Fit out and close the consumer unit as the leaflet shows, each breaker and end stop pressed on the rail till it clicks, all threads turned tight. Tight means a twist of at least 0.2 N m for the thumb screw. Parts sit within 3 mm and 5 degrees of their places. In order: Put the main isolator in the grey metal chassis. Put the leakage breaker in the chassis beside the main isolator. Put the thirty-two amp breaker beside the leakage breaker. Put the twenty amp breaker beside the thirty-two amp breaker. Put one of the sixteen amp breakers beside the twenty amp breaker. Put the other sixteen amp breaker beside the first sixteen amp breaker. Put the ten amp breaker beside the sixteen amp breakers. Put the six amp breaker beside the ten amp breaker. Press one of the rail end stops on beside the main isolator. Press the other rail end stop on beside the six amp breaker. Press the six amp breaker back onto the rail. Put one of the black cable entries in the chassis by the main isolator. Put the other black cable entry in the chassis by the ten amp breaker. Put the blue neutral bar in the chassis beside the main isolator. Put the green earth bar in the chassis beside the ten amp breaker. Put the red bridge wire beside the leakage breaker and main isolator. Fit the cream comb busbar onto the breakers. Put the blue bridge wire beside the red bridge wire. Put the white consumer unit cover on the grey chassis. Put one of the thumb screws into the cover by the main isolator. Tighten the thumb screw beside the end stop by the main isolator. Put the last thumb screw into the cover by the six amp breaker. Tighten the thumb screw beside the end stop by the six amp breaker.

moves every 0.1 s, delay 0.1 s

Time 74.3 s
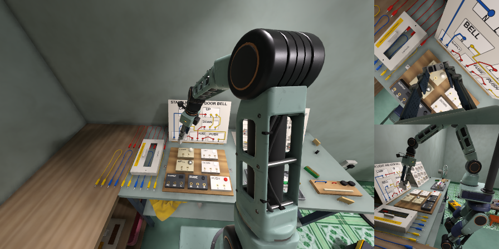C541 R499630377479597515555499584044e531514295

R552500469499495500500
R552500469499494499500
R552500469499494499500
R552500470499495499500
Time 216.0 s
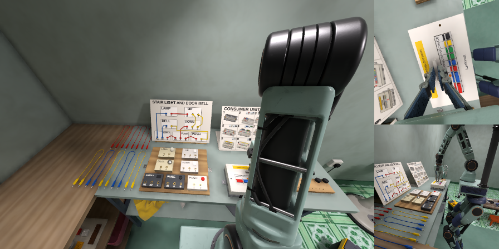C541 R584652331509600499492500400010e538513294

hold
R500498500500500499500
hold
R499498500
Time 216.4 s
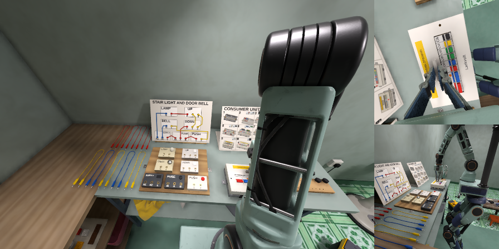C541 R584651331510600499491500400010e538513294

R499499500501500499500
R500500500
R500502500
R500503500
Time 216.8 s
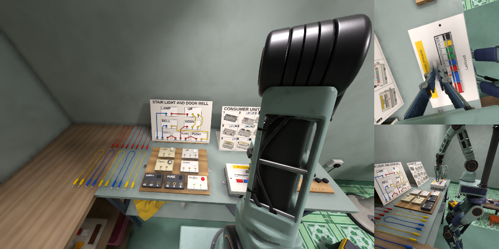C541 R584651331511599500491501400010e538513293

hold
R499502499
hold
hold
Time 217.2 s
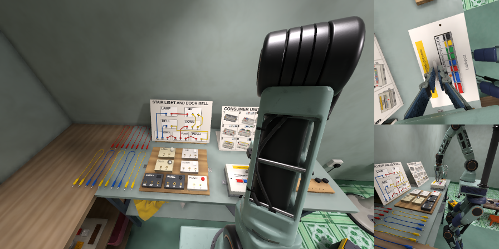C541 R584652331511599500492501400010e538513294

R500500500500500500500
R500498500
R500497500
R500497500
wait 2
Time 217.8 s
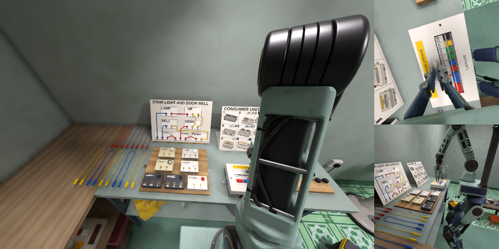C541 R584651331511599500492501400010e537513293

R500499500
hold
R500499499501500499500
hold
R499501499
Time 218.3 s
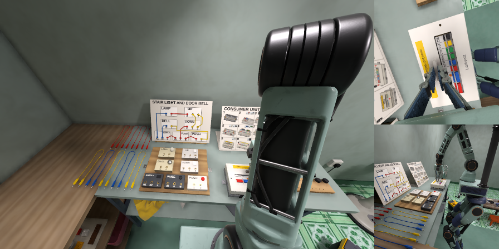C541 R584651331511599501492502400010e537513293

R500503499
R500503499500499500500
R500502500
R500500500500500500500
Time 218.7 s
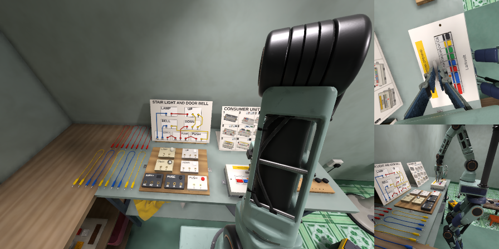C541 R584652331511599501492502400010e537513293

hold
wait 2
R500500500
R500501500
R500502500
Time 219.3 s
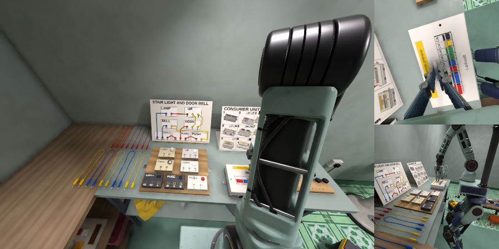C541 R584652331511599501492502400010e538513293

R500502500
R500501500
R500501500
R500501500500500499500
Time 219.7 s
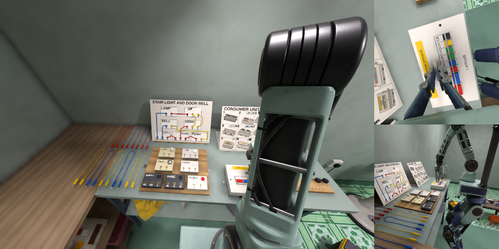C541 R584653331511599501492502400010e538513294

hold
R500500500
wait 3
R500501500501500499510
R500501500501500499505
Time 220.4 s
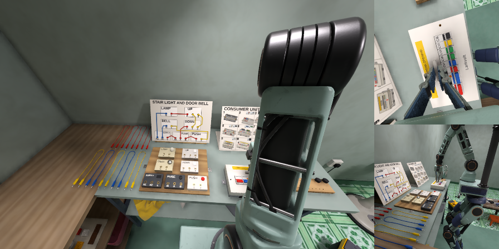C541 R584653331511599501492502400010e538513294

hold
hold
hold
hold
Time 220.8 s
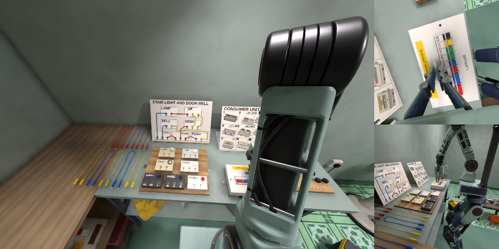C541 R584653331511599502492503400013e538513294

hold
hold
hold
R500496500
R501491499
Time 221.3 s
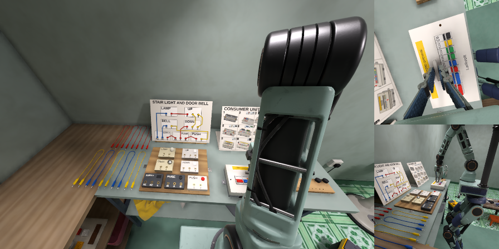C541 R584653331512599502492503400015e538513293

R504486499
R510482500500500501503
R523480499
R537482498499500501504
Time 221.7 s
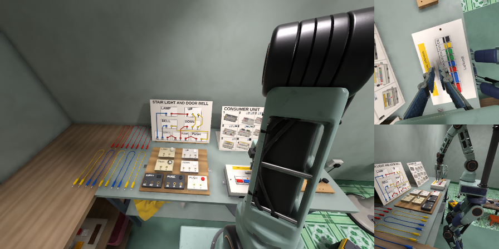C541 R586648331512599502492503400016e538511289

R547487497499501502500
R553492496499501502503
R557498496
R557502496500500501503
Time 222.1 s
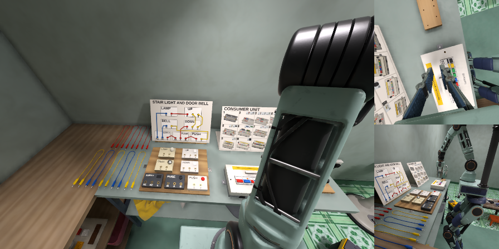C541 R609641329508600501491502400023e549514293

R557504496500500502500
R557505496500500502503
R556506496
R557506496500500501503
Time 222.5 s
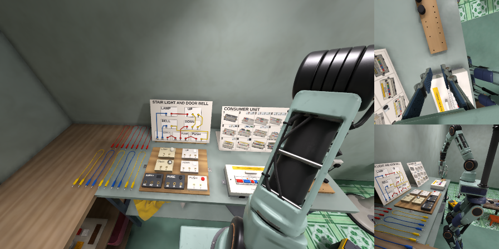C541 R634643327505600501491501400030e566524300

R557506496
R557507496500500501503
R554510497500500501500
R554514496500501501500
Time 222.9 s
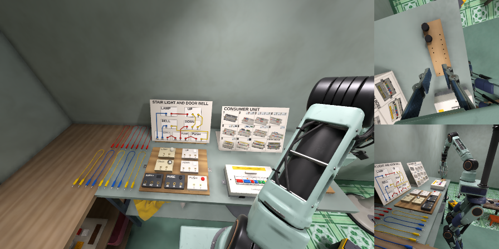C541 R659646325502600500491500400036e585538302

R551518497
R546519497500500500503
R534516498
R522511499501500500500
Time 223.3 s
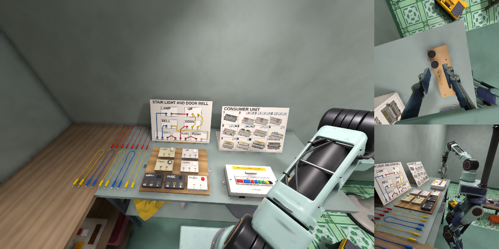C541 R680654322499600499491499400039e601557300

R511504501
R503501501
hold
hold
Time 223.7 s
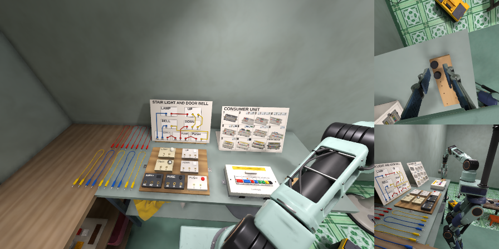C541 R684656322499600500491500400039e604560299

R502502501498500501500
R503504502496500503500
R504507503494500505500
R504507503494499506500
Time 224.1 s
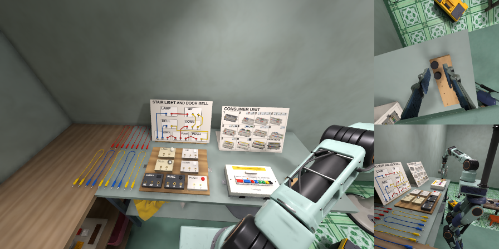C541 R685656323497600497491497400039e605565299

R503507502495499505500
R501505501496500504500e518558483
R499503500e512540486
Re504516493
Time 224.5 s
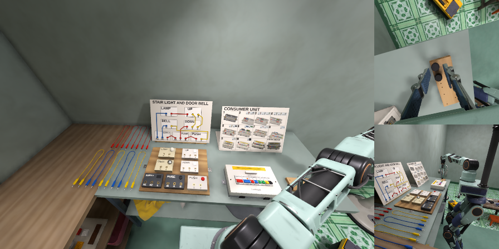C541 R686659324490599489492488401039e613587294

hold
hold
hold
hold
